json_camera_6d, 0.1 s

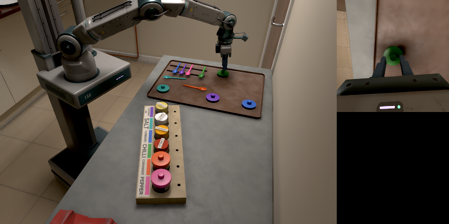R 278 -229 1265, 10 78 62, -10 63 -77, 33. Base. Camera 679, -1 -77 -63
{"arm": {"position": [0.278, -0.229, 1.265], "rotation": [0.990, -0.019, -0.139, -0.096, 0.628, -0.773], "gripper": 0.033}, "base": [0.000, 0.000, 0.000]}

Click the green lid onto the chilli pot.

{"arm": {"position": [0.277, -0.216, 1.275], "rotation": [0.990, -0.019, -0.138, -0.096, 0.627, -0.773], "gripper": 0.033}, "base": [0.000, 0.000, 0.000]}
